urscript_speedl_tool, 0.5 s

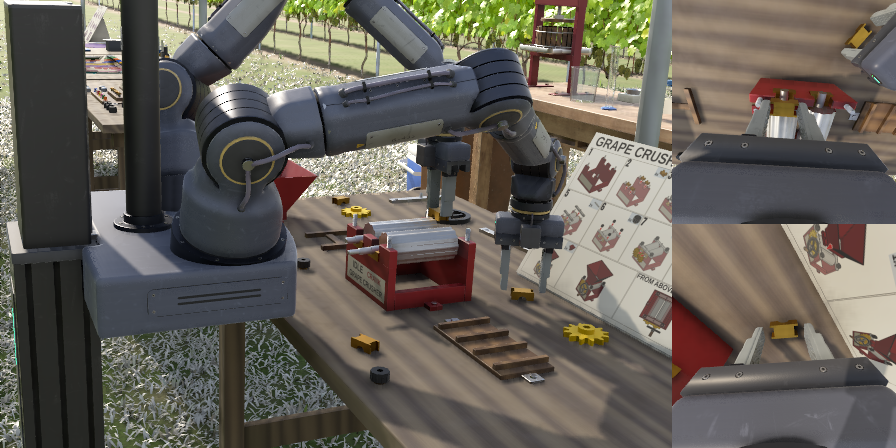R 342 492 1405, 0 100 0, 99 0 -13, 54. L 199 381 1488, 1 100 0, 39 0 -92, 37. Base. Camera 519, 1 27 96, 100 -4 0

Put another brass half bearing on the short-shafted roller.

speedl(in_tool([0.000, 0.000, 0.007, 0.00, 0.00, 0.00]), a=5) # right
rq_move(130) # right
speedl(in_tool([0.001, 0.001, 0.020, 0.00, 0.00, 0.00]), a=5) # left
rq_move(255) # left
set_base([0.000, 0.000, 0.000])
